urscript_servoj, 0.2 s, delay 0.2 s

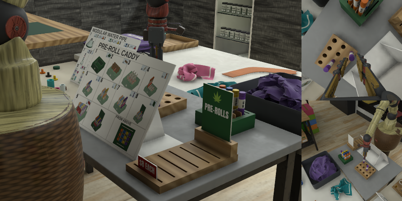R joints -28 26 28 85 0 41 -120, 569 293 152, 0 0 -100, -53 -85 1, 34. Torso joints 330. Base. Camera -61 -1024 598, 39 85 -35, 91 -42 0
servoj([-0.4971, 0.4624, 0.4827, 1.4816, -0.0018, 0.7141, -2.0895])
rq_move(189)
set_torso([0.330])
set_base([0.000, 0.000, 0.0000])

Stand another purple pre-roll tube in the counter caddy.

servoj([-0.4965, 0.4765, 0.4879, 1.4747, -0.0004, 0.7015, -2.0911])
